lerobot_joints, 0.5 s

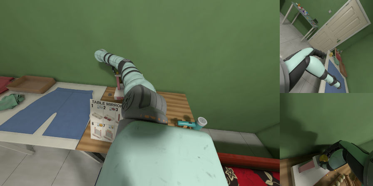R joints 39 74 -30 39 84 -118 147, 334 -756 253, 0 0 -100, -74 -67 0, 20, tips 12 24 104, 18 57 105, 3 56 105. L joints -1 23 -17 141 27 -56 131, 408 108 363, 48 -88 1, -84 -46 29, 81, tips 13 10 103, 18 -89 104, 3 -89 105. Torso joints 328. Base. Head -80 45. Camera 31 -83 721, 9 -70 -71, -98 -17 5
{"right_j1.pos": 38.8, "right_j2.pos": 74.1, "right_j3.pos": -29.8, "right_j4.pos": 39.3, "right_j5.pos": 84.4, "right_j6.pos": -118.3, "right_j7.pos": 146.6, "right_grip.pos": 25, "right_thumb_x.pos": 12.5, "right_thumb_y.pos": 24.1, "right_thumb_z.pos": 104.1, "right_index_x.pos": 18.4, "right_index_y.pos": 56.8, "right_index_z.pos": 105.1, "right_middle_x.pos": 2.9, "right_middle_y.pos": 56.3, "right_middle_z.pos": 105.0, "left_j1.pos": -0.9, "left_j2.pos": 23.5, "left_j3.pos": -17.2, "left_j4.pos": 141.2, "left_j5.pos": 26.6, "left_j6.pos": -55.8, "left_j7.pos": 131.3, "left_grip.pos": 100, "left_thumb_x.pos": 12.7, "left_thumb_y.pos": 10.3, "left_thumb_z.pos": 103.3, "left_index_x.pos": 17.8, "left_index_y.pos": -89.0, "left_index_z.pos": 104.3, "left_middle_x.pos": 3.4, "left_middle_y.pos": -89.5, "left_middle_z.pos": 105.3, "t1.pos": 328.2, "forward.pos": 0.0, "left.pos": 0.0, "turn_left.pos": 0.0, "pan.pos": -80.0, "tilt.pos": 44.5}

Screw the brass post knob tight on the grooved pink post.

{"right_j1.pos": 45.1, "right_j2.pos": 70.4, "right_j3.pos": -30.9, "right_j4.pos": 29.3, "right_j5.pos": 82.6, "right_j6.pos": -120.6, "right_j7.pos": 149.5, "right_grip.pos": 6, "right_thumb_x.pos": 14.5, "right_thumb_y.pos": 34.4, "right_thumb_z.pos": 101.2, "right_index_x.pos": 17.3, "right_index_y.pos": 49.4, "right_index_z.pos": 103.5, "right_middle_x.pos": 3.3, "right_middle_y.pos": 52.7, "right_middle_z.pos": 103.8, "left_j1.pos": -0.9, "left_j2.pos": 23.5, "left_j3.pos": -17.2, "left_j4.pos": 141.2, "left_j5.pos": 26.6, "left_j6.pos": -55.7, "left_j7.pos": 131.3, "left_grip.pos": 100, "left_thumb_x.pos": 12.7, "left_thumb_y.pos": 10.2, "left_thumb_z.pos": 103.3, "left_index_x.pos": 17.8, "left_index_y.pos": -89.0, "left_index_z.pos": 104.3, "left_middle_x.pos": 3.4, "left_middle_y.pos": -89.4, "left_middle_z.pos": 105.3, "t1.pos": 328.3, "forward.pos": -0.2, "left.pos": 0.0, "turn_left.pos": 0.0, "pan.pos": -79.9, "tilt.pos": 44.5}
